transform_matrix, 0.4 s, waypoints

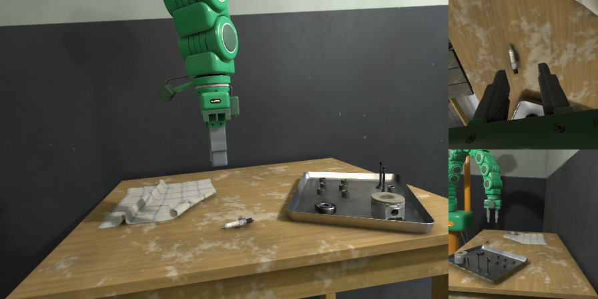R 453 496 889, -1 0 -100, 0 100 0, 38. Camera 415 1 985, 10 98 -16, 99 -12 -8
matrix: -1.000 0.000 -0.006 0.453 0.000 1.000 0.004 0.496 0.006 0.004 -1.000 0.889; gripper: 0.038

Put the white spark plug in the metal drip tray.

matrix: -1.000 0.000 -0.002 0.484 0.000 1.000 0.007 0.469 0.002 0.007 -1.000 0.820
